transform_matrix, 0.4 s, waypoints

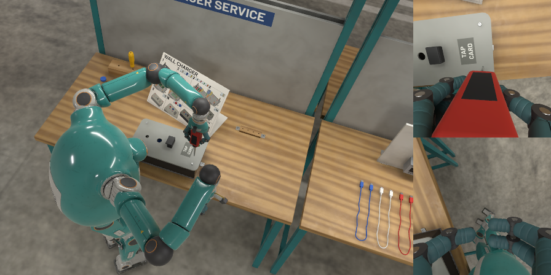R 291 -396 320, 1 0 -100, -83 -56 -1, 15, tips 0 -17 129, 12 15 130, -12 15 130. L 414 -72 268, -2 2 -100, 59 -81 -3, 35, tips 0 25 144, 12 -27 146, -12 -27 146. Base. Camera -111 -962 1737, 32 49 -81, 89 -45 8
right matrix: 0.558 -0.830 0.006 0.291 -0.830 -0.558 0.002 -0.396 0.001 -0.006 -1.000 0.320; gripper: 0.015; thumb: 0.000 -0.017 0.129; index: 0.012 0.015 0.130; middle: -0.012 0.015 0.130
left matrix: 0.808 0.589 -0.019 0.414 0.589 -0.808 0.023 -0.072 -0.002 -0.030 -1.000 0.268; gripper: 0.035; thumb: 0.000 0.025 0.144; index: 0.012 -0.027 0.146; middle: -0.012 -0.027 0.146
base: 0.000 0.000 0.000

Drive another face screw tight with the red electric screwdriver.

right matrix: 0.558 -0.830 0.005 0.292 -0.830 -0.558 0.003 -0.396 0.001 -0.006 -1.000 0.320; thumb: 0.000 -0.016 0.129; middle: -0.012 0.014 0.130
left matrix: 0.865 0.502 -0.021 0.392 0.502 -0.864 0.024 -0.093 -0.006 -0.032 -0.999 0.254; gripper: 0.020; thumb: 0.000 -0.018 0.119; index: 0.012 0.010 0.130; middle: -0.012 0.009 0.131
